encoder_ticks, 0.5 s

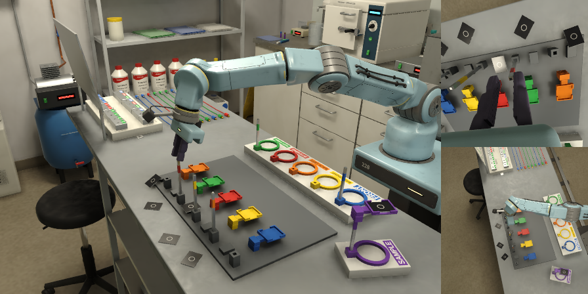R joints -2 65 -48 44 30 79 125, 796 -154 160, 31 0 -95, 1 -100 0, 20. Torso joints 578. Base. Camera 1141 680 612, -45 -78 -44, -87 50 -1
2027,2793,1503,2550,2390,2952,3469,20,578,0,0,2048

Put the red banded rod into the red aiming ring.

2017,2806,1514,2584,2415,2903,3469,20,578,0,0,2048
